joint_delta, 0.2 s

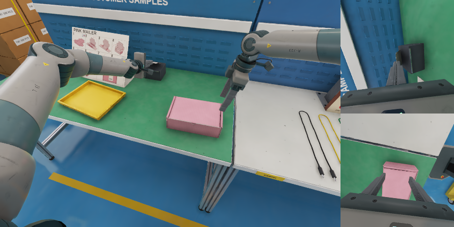R joints 104 20 -114 77 -66 67 -40, 709 -74 145, 0 17 -98, -100 0 0, 85. L joints 91 32 -128 58 -8 -18 38, 985 358 132, 94 -5 -35, -34 2 -94, 0. Torso joints 681. Base. Head 14 45. Camera 136 21 608, 68 17 -71, 24 -97 0

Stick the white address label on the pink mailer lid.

R498500499500499498500500 L523497499557563451442500 T502 B500500500
